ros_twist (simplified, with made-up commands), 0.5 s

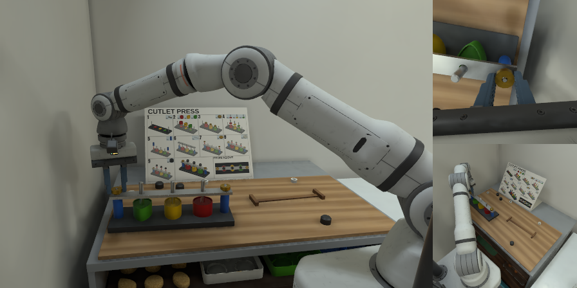R 483 567 118, 0 0 -100, -16 99 0, 28. Base. Camera -292 488 469, 93 -24 -29, -24 -97 3

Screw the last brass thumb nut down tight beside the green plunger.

twist: {linear: {x: -0.001, y: 0.000, z: 0.000}, angular: {x: 0.01, y: -0.01, z: -1.67}}
gripper: {position: 0.018}
cmd_vel: {linear: {x: 0.000, y: 0.000}, angular: {z: 0.000}}
